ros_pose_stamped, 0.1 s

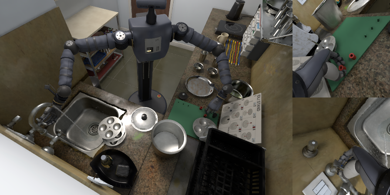R 479 -790 243, 76 -65 0, -23 -26 -94, 18, tips 15 28 124, 21 60 126, 4 62 125, -13 64 122, -28 59 110. L 567 342 30, 0 0 -100, -49 87 0, 17, tips 15 -31 124, 23 -63 125, 6 -63 125, -10 -40 65, -21 -39 59. Base. Camera 1012 -303 1028, -56 16 -81, 26 96 1
right_pose: {position: {x: 0.4789, y: -0.7905, z: 0.2431}, orientation: {x: -0.405, y: 0.582, z: -0.682, w: 0.180}}
right_gripper: {position: 0.0175}
right_thumb: {thumb_x: 0.0149, thumb_y: 0.0285, thumb_z: 0.1244}
right_index: {index_x: 0.0212, index_y: 0.0601, index_z: 0.1258}
right_middle: {middle_x: 0.0038, middle_y: 0.0620, middle_z: 0.1255}
right_ring: {ring_x: -0.0127, ring_y: 0.0640, ring_z: 0.1218}
right_little: {little_x: -0.0277, little_y: 0.0589, little_z: 0.1096}
left_pose: {position: {x: 0.5667, y: 0.3422, z: 0.0304}, orientation: {x: 0.256, y: -0.967, z: 0.000, w: 0.001}}
left_gripper: {position: 0.0167}
left_thumb: {thumb_x: 0.0154, thumb_y: -0.0315, thumb_z: 0.1242}
left_index: {index_x: 0.0234, index_y: -0.0630, index_z: 0.1249}
left_middle: {middle_x: 0.0062, middle_y: -0.0633, middle_z: 0.1252}
left_ring: {ring_x: -0.0099, ring_y: -0.0399, ring_z: 0.0655}
left_little: {little_x: -0.0211, little_y: -0.0388, little_z: 0.0591}
base: {forward: 0.0000, left: 0.0000, turn_left: 0.000}

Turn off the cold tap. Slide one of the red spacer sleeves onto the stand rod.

right_pose: {position: {x: 0.4794, y: -0.7902, z: 0.2444}, orientation: {x: -0.405, y: 0.581, z: -0.683, w: 0.180}}
right_gripper: {position: 0.0005}
right_thumb: {thumb_x: 0.0169, thumb_y: 0.0525, thumb_z: 0.1164}
right_index: {index_x: 0.0202, index_y: 0.0511, index_z: 0.1218}
right_middle: {middle_x: 0.0038, middle_y: 0.0590, middle_z: 0.1235}
right_ring: {ring_x: -0.0127, ring_y: 0.0614, ring_z: 0.1210}
right_little: {little_x: -0.0277, little_y: 0.0597, little_z: 0.1096}
left_pose: {position: {x: 0.5667, y: 0.3426, z: 0.0302}, orientation: {x: 0.256, y: -0.967, z: 0.001, w: 0.001}}
left_gripper: {position: 0.0000}
left_thumb: {thumb_x: 0.0174, thumb_y: -0.0495, thumb_z: 0.1172}
left_index: {index_x: 0.0224, index_y: -0.0550, index_z: 0.1219}
left_middle: {middle_x: 0.0062, middle_y: -0.0543, middle_z: 0.1212}
left_ring: {ring_x: -0.0099, ring_y: -0.0399, ring_z: 0.0624}
left_little: {little_x: -0.0201, little_y: -0.0388, little_z: 0.0561}
base: {forward: -0.0001, left: 0.0000, turn_left: 0.000}
